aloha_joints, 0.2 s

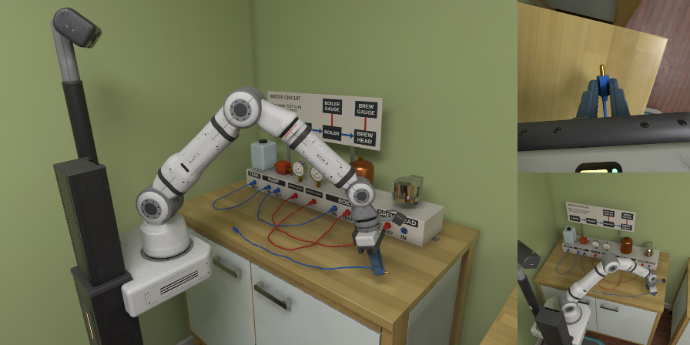R joints 56 40 93 -8 32 22, 403 -540 70, 8 -25 -96, -95 -31 0, 14. Torso joints 565. Base. Camera -395 -968 652, 63 71 -32, 73 -68 -5
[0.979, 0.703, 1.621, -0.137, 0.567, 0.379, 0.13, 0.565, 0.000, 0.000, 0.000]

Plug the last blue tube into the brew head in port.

[0.938, 0.712, 1.588, -0.072, 0.581, 0.194, 0.00, 0.565, 0.000, 0.000, 0.000]
